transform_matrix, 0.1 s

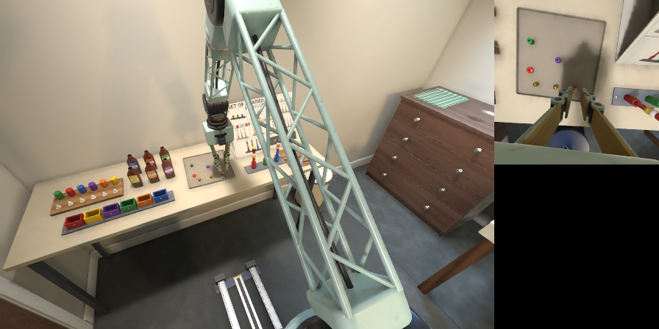R 853 -17 69, 0 -1 -100, -5 -100 1, 22. Camera 58 178 803, 69 -28 -67, -38 -92 0
matrix: 0.999 -0.049 -0.004 0.853 -0.049 -0.999 -0.010 -0.017 -0.004 0.011 -1.000 0.069; gripper: 0.022

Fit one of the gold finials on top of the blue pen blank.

matrix: 0.999 -0.049 0.002 0.853 -0.049 -0.999 -0.002 -0.014 0.003 0.002 -1.000 0.065
